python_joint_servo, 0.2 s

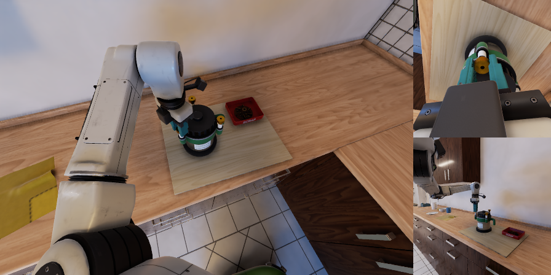R joints -68 69 78 88 -68 -101 -139, 800 192 195, 0 0 -100, 84 55 0, 25. Torso joints 589. Base. Head -14 59. Camera 508 178 600, 50 -13 -86, -25 -97 0
arm.servo_j([-1.186, 1.205, 1.355, 1.542, -1.192, -1.764, -2.428])
arm.gripper.move(0.025)
torso.move(0.589)
base.move(0.000, 0.000, 0.000)
head.move(-0.250, 1.026)

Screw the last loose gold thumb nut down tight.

arm.servo_j([-1.190, 1.236, 1.392, 1.539, -1.225, -1.731, -2.143])
arm.gripper.move(0.000)
head.move(-0.248, 1.025)
